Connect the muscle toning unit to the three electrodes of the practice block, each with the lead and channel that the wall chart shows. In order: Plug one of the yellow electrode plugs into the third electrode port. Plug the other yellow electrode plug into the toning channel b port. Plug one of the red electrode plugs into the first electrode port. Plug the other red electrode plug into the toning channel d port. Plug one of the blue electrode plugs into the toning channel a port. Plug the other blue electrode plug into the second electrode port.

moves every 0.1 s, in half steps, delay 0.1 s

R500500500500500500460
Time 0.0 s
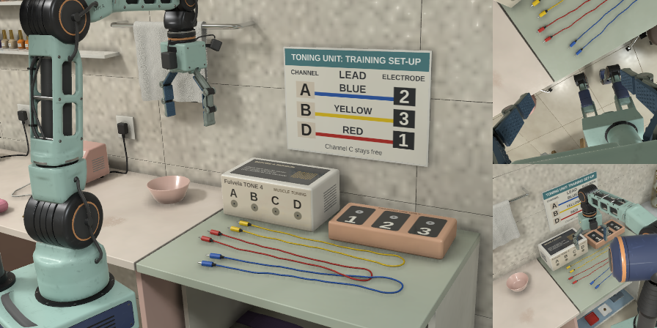C519 R464593602500600500567500425138e417525528

R501512503502502501460
R504530506501506503460
R510558518503514508460
R518584532507526514460
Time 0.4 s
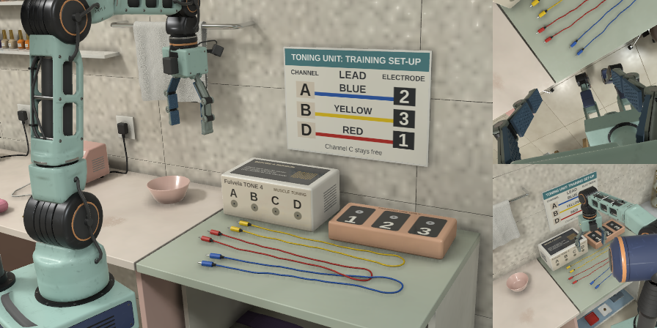C519 R465600604497600501562503422104e419525530

R526598545510538522460
R530598555512548527460
R534592561510552531474
R536584567507552534500
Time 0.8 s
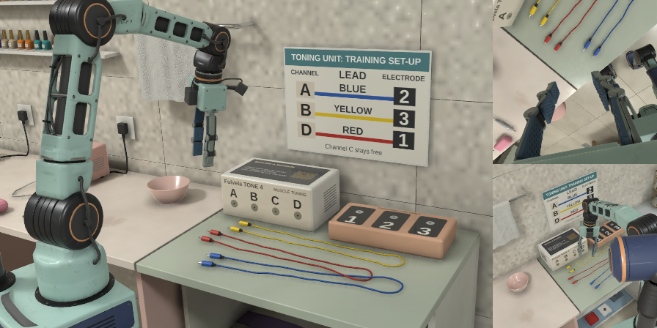C519 R471621616479597511531518407048e429530544

R536582567504554535500
R536580567503554537500
R536580567500552539500
R536582567497550540500
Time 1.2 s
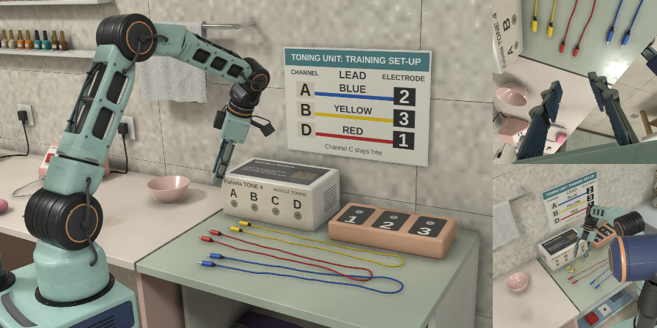C519 R479639630460588524487520403049e447543559

R534590566496546542500
R531596562495544541500
R528600554495538535500
R521594542496528529500
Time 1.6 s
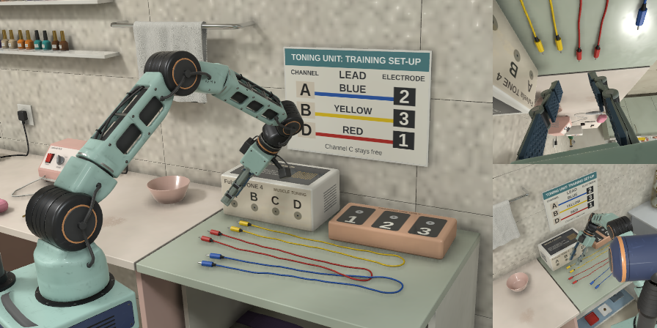C519 R486659643444575535453506412049e464565570

R514574528496518518500
R506548516499510508500
R500522504
hold
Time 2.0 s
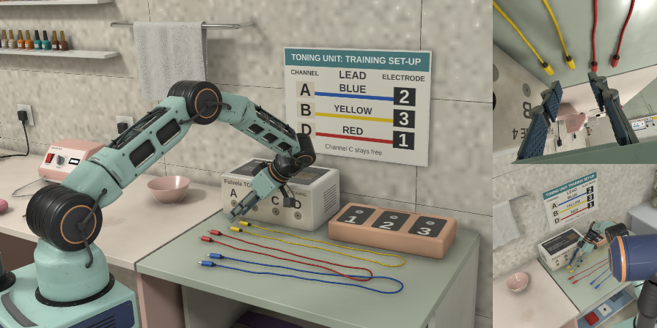C519 R488671647441571538445499416049e470576573

hold
hold
hold
R499510502500500500479
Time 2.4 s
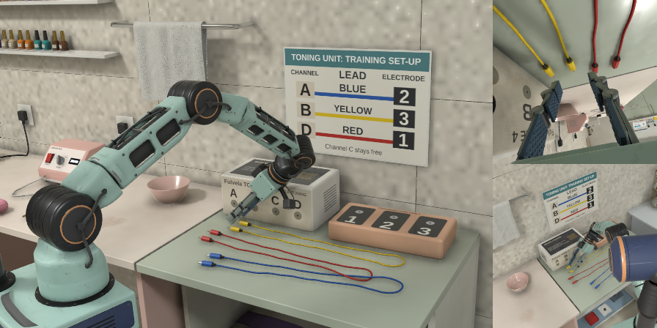C519 R488671647441571539445500416048e470576573

R498520504
R497530503
R497534503501500498500
R499530502
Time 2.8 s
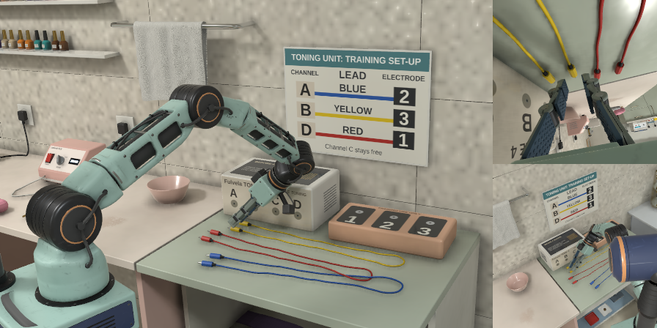C519 R487677648441571539445500416028e471579574

R500520500
R500512500
R500506500
hold
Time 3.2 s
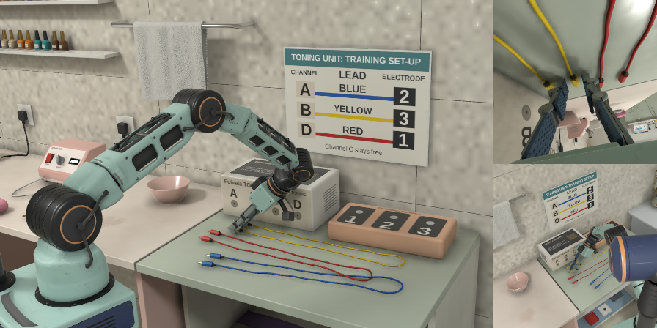C519 R487680648441571539445500416028e472581575

R500500500500500500472
hold
hold
hold
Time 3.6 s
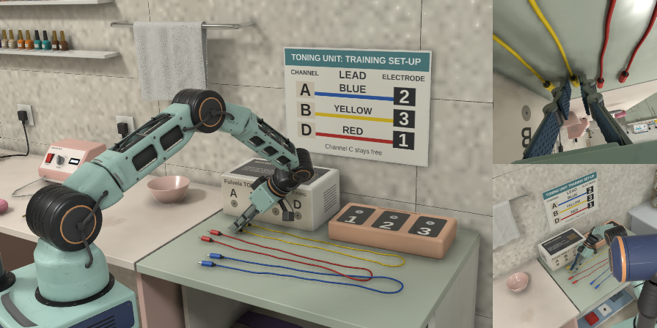C519 R487680648441571539445500416012e472581575

hold
hold
hold
hold
R501488498
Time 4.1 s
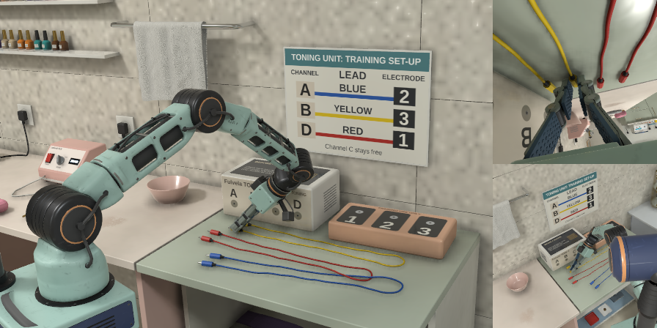C519 R487680648441571539445500416011e472581575

R503472497499500497500
R512444492501498494500
R524420487503494488500
R545408474506492476500
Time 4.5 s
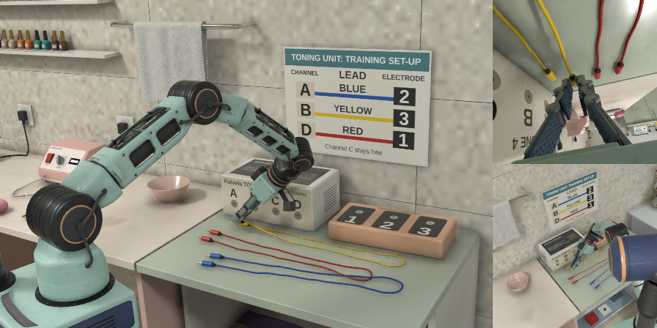C519 R490669646445574539447504416011e469572572

R563410463507488466500e469430471
R583420452508484458500e472438470
R595438451508482453500
R609456448508480449500
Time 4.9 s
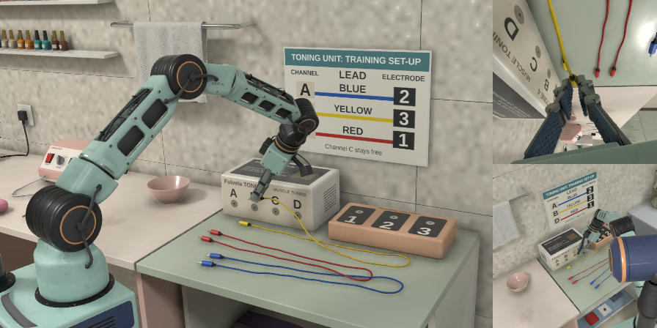C519 R507651636465585539461524411011e463558565

R613468448505478445500
R618482452503478444500
R623490457500478445500
R625496462500478447500
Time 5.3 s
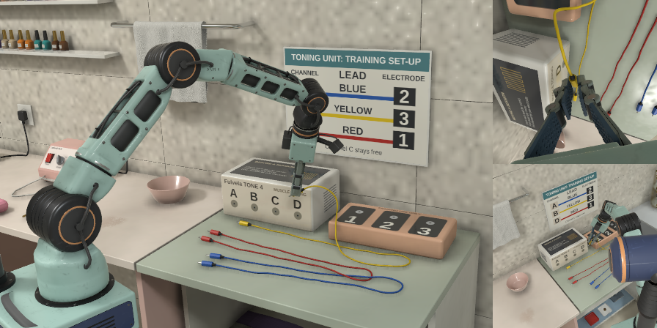C519 R533646625496593538490537408011e463554559

R627500467498480446500
R629504472495480447500
R628506479494482449500
R631508482492482450500
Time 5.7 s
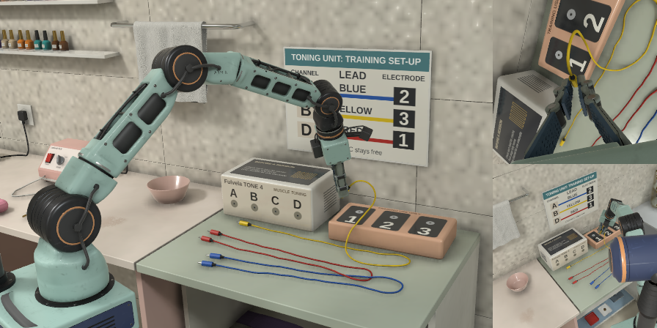C519 R561647618525590536519532407011e467557558

R629512486491482452500
R628518488490484454500
R625522490489486456500
R617528493488488459500
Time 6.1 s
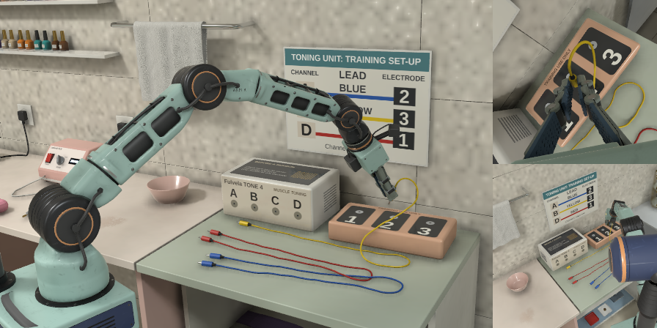C519 R589650614549580533539514409011e477569559

R601532495490490465500
R569528498494494473500
R538520499498496484500
R515512500
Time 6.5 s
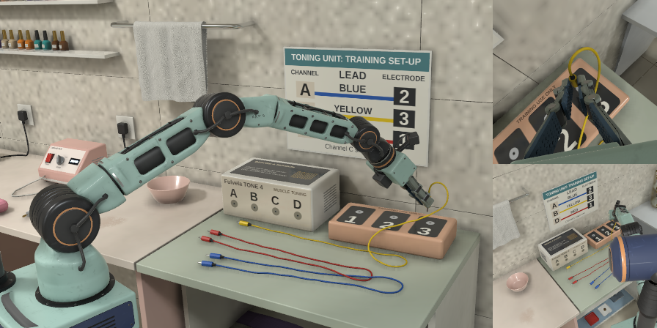C519 R605655613562571532546500411011e483581559

hold
hold
hold
hold
hold
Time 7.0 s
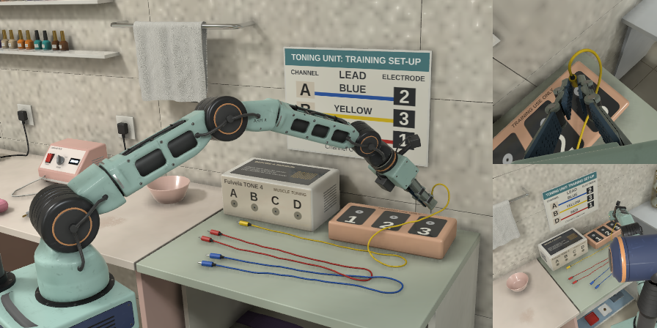C519 R606656613563571532546500411011e484582559

R499506502498500499500
R499514502
R500522500499500497500
R499526497499500497500
R500520500
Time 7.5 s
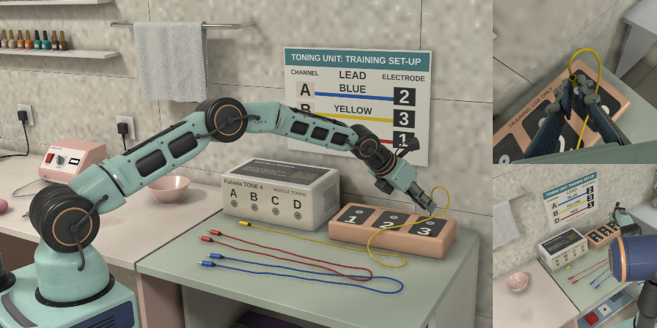C519 R606660613564570531546498411011e484583560

R499516502
R500512500
R498512499
R498510499
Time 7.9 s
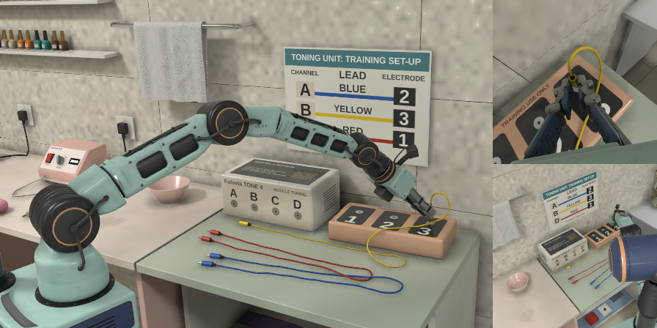C519 R606663614564570531546498411011e484585560

R498510499
hold
hold
hold
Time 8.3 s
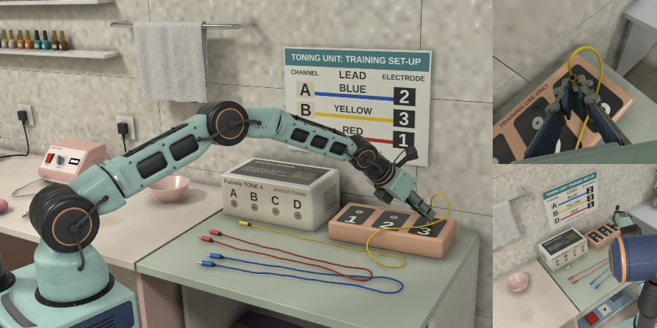C519 R606664614564570532546498411011e484585560

R498512499
R498518499
R496528498
R496532498
R495532498
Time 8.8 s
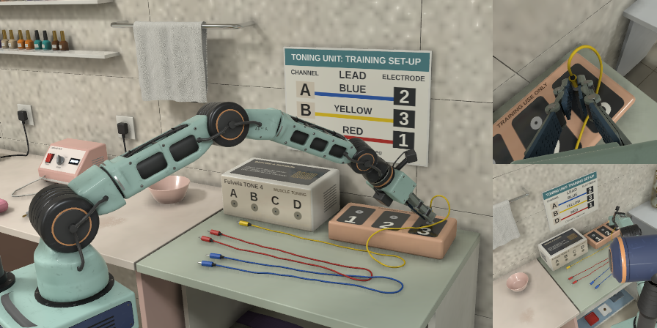C519 R606665614565569532546498411011e485585560

R495534498
hold
hold
hold
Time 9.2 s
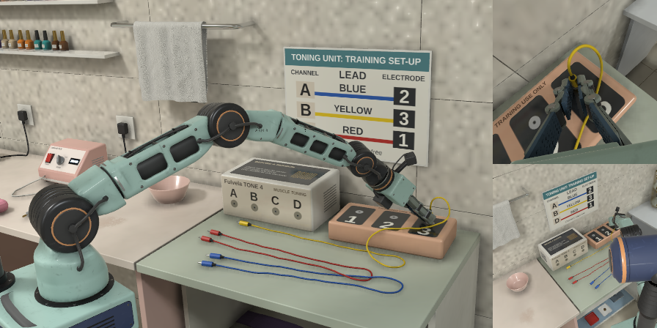C519 R606666614565568532546498411011e485586560

R498516499
R500506500
R500502500
R500498500
R500496500
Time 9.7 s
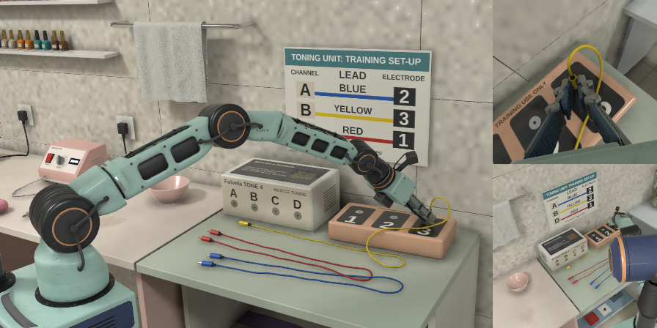C519 R606666614564570532546498411011e485586560

hold
hold
R500496500498500499516
hold
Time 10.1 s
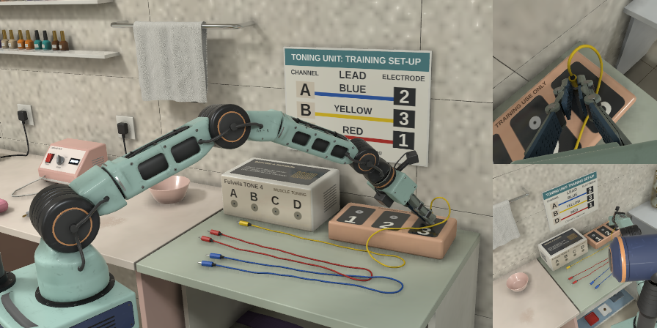C519 R606666614564570531546498411014e485586560

R500498500500500500500
R500502500
R496498498
R491488496
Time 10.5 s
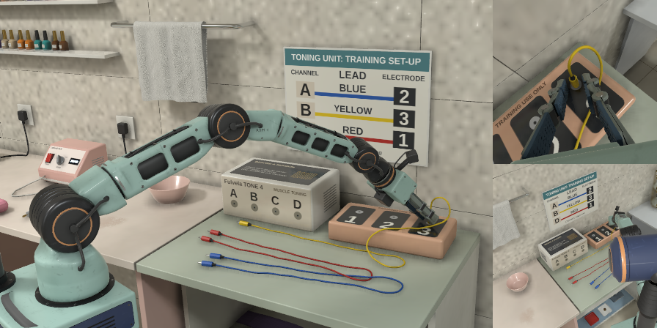C519 R605666613564570531546498411028e485586560

R482476492
R473464488
R462454487499498502500
R449452490496492505500
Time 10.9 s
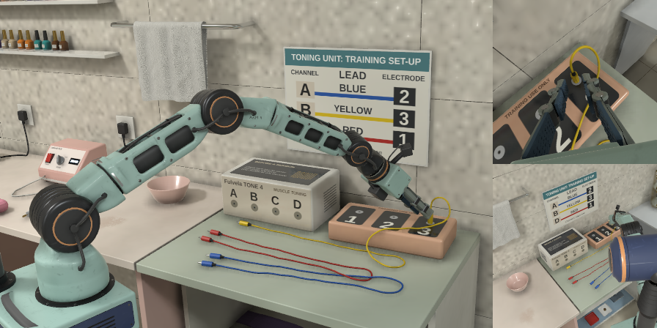C519 R600658611564570532546498411028e480574558

R431458497490484507500
R409464507482474510500e457430487
R393472518479464512497e455436488
R385482521477460512500e458446486
